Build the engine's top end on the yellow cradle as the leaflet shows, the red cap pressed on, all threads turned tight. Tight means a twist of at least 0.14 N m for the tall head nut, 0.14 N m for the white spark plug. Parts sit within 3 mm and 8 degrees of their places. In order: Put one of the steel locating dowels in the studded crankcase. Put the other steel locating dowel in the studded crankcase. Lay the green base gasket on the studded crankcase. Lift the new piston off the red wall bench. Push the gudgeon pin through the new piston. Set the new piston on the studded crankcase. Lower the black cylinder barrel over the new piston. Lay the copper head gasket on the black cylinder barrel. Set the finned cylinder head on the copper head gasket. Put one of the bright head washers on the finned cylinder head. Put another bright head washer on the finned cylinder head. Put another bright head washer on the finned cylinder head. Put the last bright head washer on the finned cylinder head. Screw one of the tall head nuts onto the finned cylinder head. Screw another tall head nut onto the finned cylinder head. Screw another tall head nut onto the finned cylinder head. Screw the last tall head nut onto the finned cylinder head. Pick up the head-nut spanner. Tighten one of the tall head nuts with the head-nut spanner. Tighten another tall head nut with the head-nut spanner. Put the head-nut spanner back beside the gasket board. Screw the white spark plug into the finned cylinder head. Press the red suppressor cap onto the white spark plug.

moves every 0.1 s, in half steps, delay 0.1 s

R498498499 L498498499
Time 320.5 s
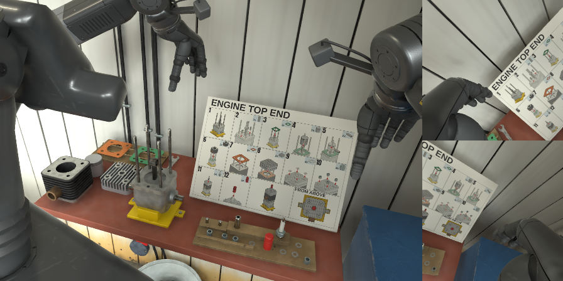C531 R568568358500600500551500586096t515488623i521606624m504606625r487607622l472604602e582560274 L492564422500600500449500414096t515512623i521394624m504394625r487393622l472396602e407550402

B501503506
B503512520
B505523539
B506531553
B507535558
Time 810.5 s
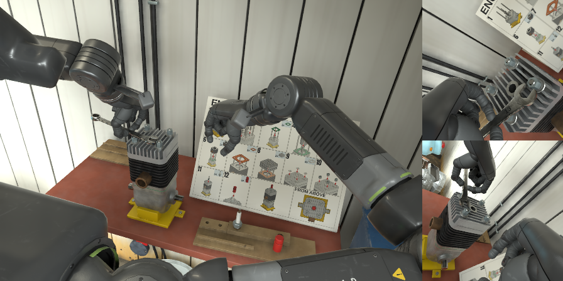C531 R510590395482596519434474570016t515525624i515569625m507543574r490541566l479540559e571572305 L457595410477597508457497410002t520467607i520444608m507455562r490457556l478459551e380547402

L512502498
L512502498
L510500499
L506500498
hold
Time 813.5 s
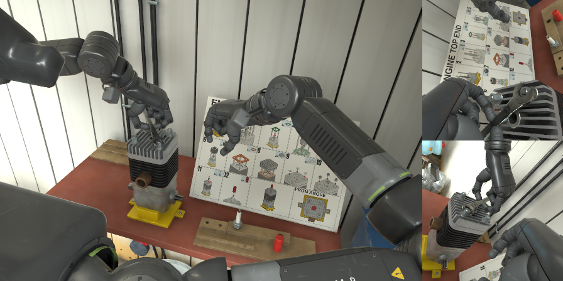C531 R510590395482597519434474570016t515525624i515569625m507543574r490541566l479540559e571572305 L471596421492597523402497478003t521467607i520444608m507455562r490457556l478459551e374561407

hold
hold
hold
L506498498500510500500
L513498500500522500500t500487494
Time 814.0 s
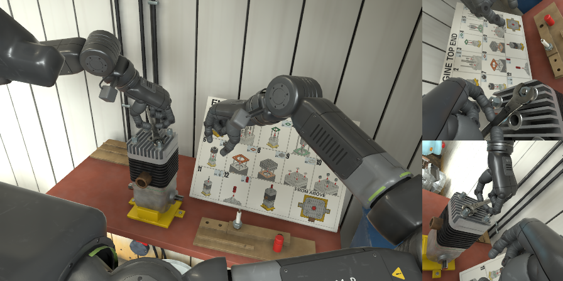C531 R510590395482597519434474570016t515525624i515569625m507543574r490541566l479540559e571572305 L471596421493597523402497483003t521467607i520444608m507455562r490457556l478459551e374561408

L517498500500528500500
L516498499500528500500
L512498498500518500500
hold
hold
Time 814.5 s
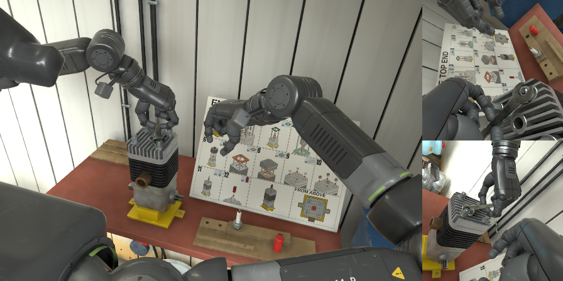C531 R510590395482597519434474570016t515525624i515569625m507543574r490541566l479540559e571572305 L474596422498597524400497502003t521467607i520444608m507455562r490457556l478459551e376565409

hold
L509496497500514500500
L516496497500524500500
L514498497500518500500
L507498495500508500500t499487493i501509495
hold
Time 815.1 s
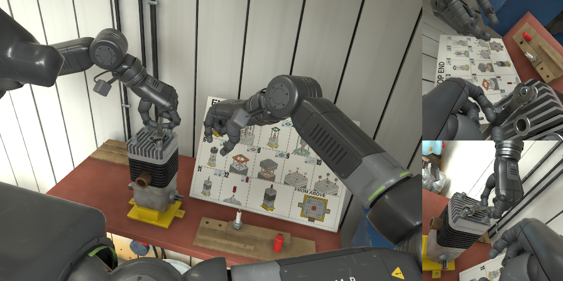C531 R510590395482597519434474570016t515525624i515569625m507543574r490541566l479540559e571572305 L476596422501597525401497513003t521468608i520445607m507455562r490457556l478459551e377567409

hold
L508500493500508500500t499490495i498508494
L511500494501516502500t498493497i497505496m500500502r500500501l500500501
L511500494501514502500t498496498i497503497m500501503r500501503l501501502
Lt499495498m500501504r500501504l501501503
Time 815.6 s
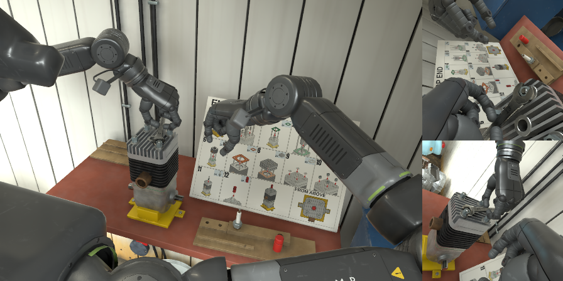C531 R509590395482597519434474570016t515525624i515569625m507543574r490541566l479540559e571572305 L477596421502597525402497519002t520467607i520445608m507455563r490457556l478459551e378567409

Li500502498m500501504r500501503l501501503
Lt499495497r500501502
L501498497500498500500m500500502
L495498498500486500500r500500501l500500501e490488497
L489498499500476500500m500500501r500500501
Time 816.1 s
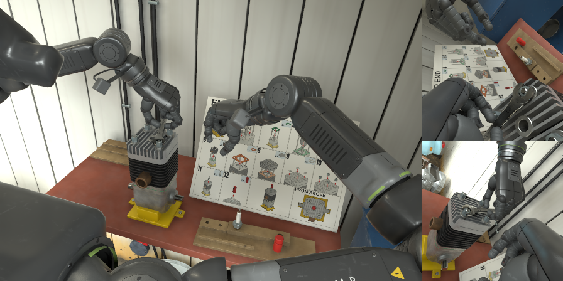C531 R510590395482597519434474570016t515525624i515569625m507543574r490541566l479540559e571572305 L477596421502597525402497521002t520468607i519445607m507457568r490459561l479460555e378567409

L491498499500482500500
hold
hold
hold
hold
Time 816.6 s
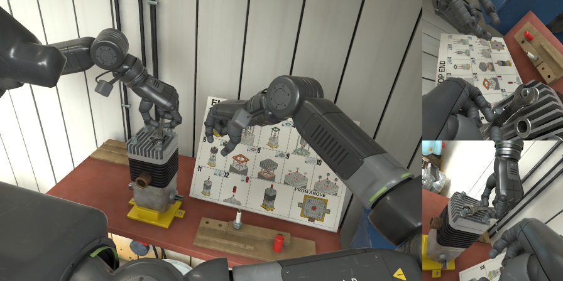C531 R510590395482596519434474570016t515525624i515569625m507543574r490541566l479540559e571572305 L476596422500597525401497511002t519467607i519444607m507457569r490459561l478460556e377566409

L496498499
L493498498
hold
hold
L497498499
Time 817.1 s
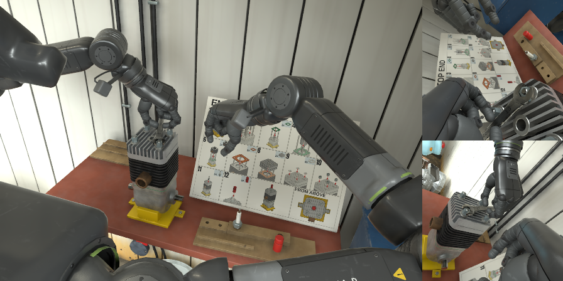C531 R510590395482596519434474570016t515525624i515569625m507543574r490541566l479540559e571572305 L476596422500597525401497511002t520467607i519444608m507457569r490459561l478460556e377566409

hold
L496498499500496500500
L493498498500492500500
L493498498500492500500
hold
hold
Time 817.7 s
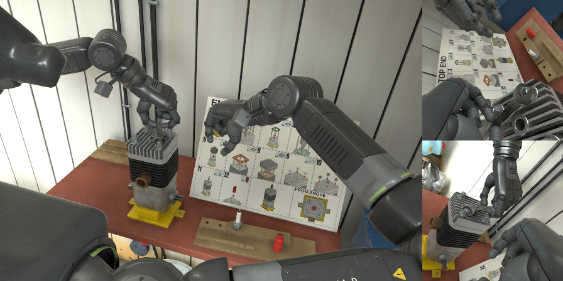C531 R510590395482596519434474570016t515525624i515569625m507543574r490541566l479540559e571572305 L475596422499597524400497506002t519467607i519444607m507457569r490459561l478460556e376565409

hold
L493494505
L491492511
L488482521
L485476524500498500500
L480474515500488500500t498496497i501505498
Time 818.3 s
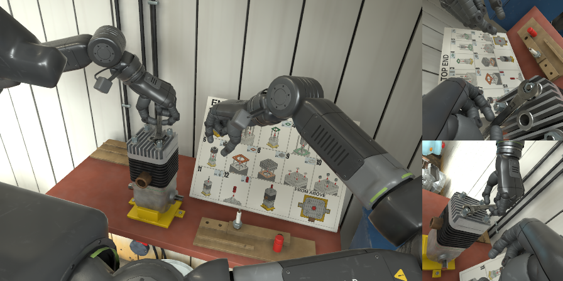C531 R510590395482596519434474570016t515525624i515569625m507543574r490541566l479540559e571571305 L474594425499597524400497506002t520466607i518442608m507457569r490459561l478460556e376565409

L473476503502478499500
L469484490503470501500t499496498i502508496m500500499r500500499l501500499e475472490
L466492482501464502500t500496499i501506497e479470488
L468498481501460502500t500496499m500499498r500500498e482474489
L469498483500460500500t499499502i499500502m500500506r500501505l500501505e482478489
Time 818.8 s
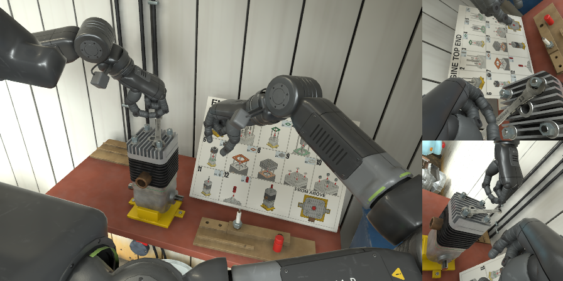C531 R510590395482596519434474570016t515525624i515569625m507543574r490541566l479540559e571572305 L466591423491597524403496478000t519461604i520449605m507456568r490459560l479460555e370558406

L469498483500462500500t499499502e486478490
L469498483501464502500t499498502e490478491
L479496488502476499500t500496501i500501500
Lt500498499i500503499
Li501503498m500500497r500500498l500500498
